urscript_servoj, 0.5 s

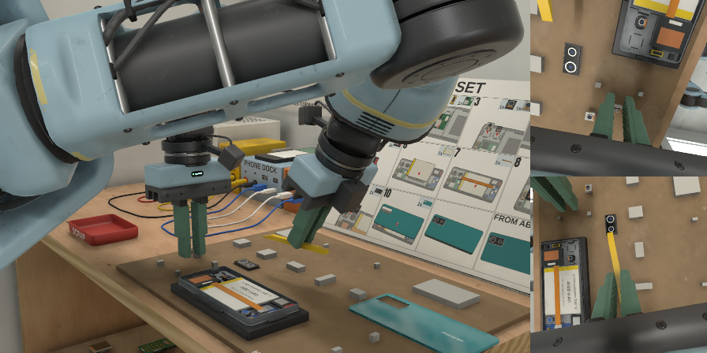R joints -32 130 54 101 128 -52 -52, 534 -209 877, 3 48 -88, 100 -10 -1, 7. L joints 122 6 -92 87 -88 85 -21, 483 -55 841, -3 -6 -100, -98 21 1, 12. Torso joints 330. Base. Camera -87 -682 1122, 74 64 -21, 65 -76 0
servoj([-0.5545, 2.2690, 0.9351, 1.7637, 2.2356, -0.9103, -0.9143]) # right
rq_move(239) # right
servoj([2.1259, 0.0989, -1.6018, 1.5126, -1.5420, 1.4857, -0.3735]) # left
rq_move(227) # left
set_torso([0.330])
set_base([0.000, 0.000, 0.0000])

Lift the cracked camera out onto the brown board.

servoj([-0.8017, 2.4075, 1.0601, 1.4076, 2.3811, -0.9681, -1.2319]) # right
rq_move(255) # right
servoj([2.1107, 0.0697, -1.6449, 1.4969, -1.5797, 1.4883, -0.3573]) # left
rq_move(234) # left
set_base([0.000, 0.000, 0.0003])
